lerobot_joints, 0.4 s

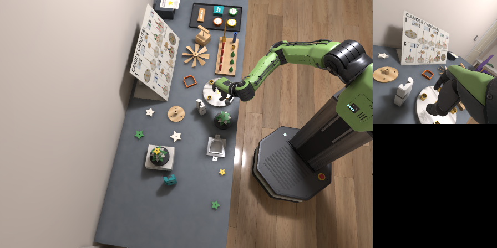R joints -9 45 117 -106 103, 373 -461 930, 14 -11 -98, -4 -99 11, 25, tips 15 19 124, 15 74 126, 7 43 74, -10 40 66. Torso joints 778. Base. Camera 821 19 2164, -17 -33 -93, -83 56 -4
{"j1.pos": -9.1, "j2.pos": 44.6, "j3.pos": 117.4, "j4.pos": -105.7, "j5.pos": 102.9, "grip.pos": 26, "thumb_x.pos": 15.2, "thumb_y.pos": 18.8, "thumb_z.pos": 124.3, "index_x.pos": 15.1, "index_y.pos": 74.1, "index_z.pos": 125.7, "middle_x.pos": 6.7, "middle_y.pos": 43.4, "middle_z.pos": 74.0, "ring_x.pos": -9.9, "ring_y.pos": 40.5, "ring_z.pos": 65.8, "t1.pos": 778.3, "forward.pos": 0.0, "left.pos": 0.0, "turn_left.pos": 0.0}

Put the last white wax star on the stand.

{"j1.pos": -8.3, "j2.pos": 44.0, "j3.pos": 116.5, "j4.pos": -105.5, "j5.pos": 102.1, "grip.pos": 26, "thumb_x.pos": 15.3, "thumb_y.pos": 18.5, "thumb_z.pos": 124.4, "index_x.pos": 15.0, "index_y.pos": 73.3, "index_z.pos": 125.7, "middle_x.pos": 6.7, "middle_y.pos": 43.4, "middle_z.pos": 74.1, "ring_x.pos": -9.8, "ring_y.pos": 40.5, "ring_z.pos": 65.9, "t1.pos": 778.3, "forward.pos": 8.0, "left.pos": 0.0, "turn_left.pos": 0.3}
